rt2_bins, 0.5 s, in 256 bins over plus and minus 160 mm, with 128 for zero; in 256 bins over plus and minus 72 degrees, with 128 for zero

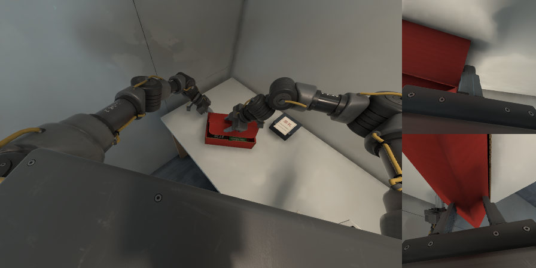R 512 -20 162, 16 45 -88, -97 -10 -23, 53. L 651 69 48, 0 -67 -74, 99 10 -9, 0. Base. Camera 115 16 705, 50 12 -86, 23 -97 0

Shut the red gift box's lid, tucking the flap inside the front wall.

0 119 127 99 130 105 128 135 128 128 128 128 128 128 255 128 128 128
